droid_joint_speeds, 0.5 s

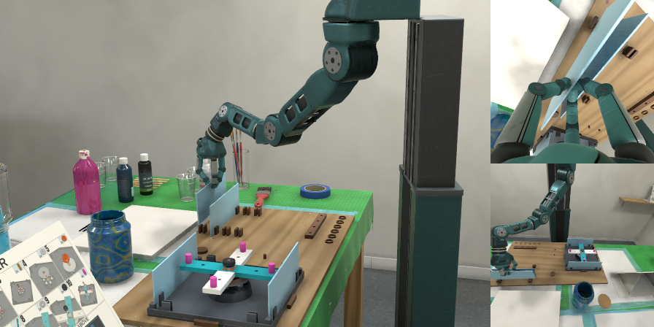R joints 52 46 53 25 -67 138, 474 -441 148, 0 -1 -100, -97 24 0, 0, tips 0 -11 153, 6 4 151, -6 4 150. Torso joints 713. Base. Camera 232 1608 753, 6 -97 -25, -100 -6 -3

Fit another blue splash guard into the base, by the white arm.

[-0.29, -0.18, 0.67, 0.06, -0.56, 0.00, 0.92, 0.000, 0.000, 0.000, -0.006, 0.004, -0.004, 0.008, 0.002, -0.006, 0.000, 0.000, 0.000, 0.000]
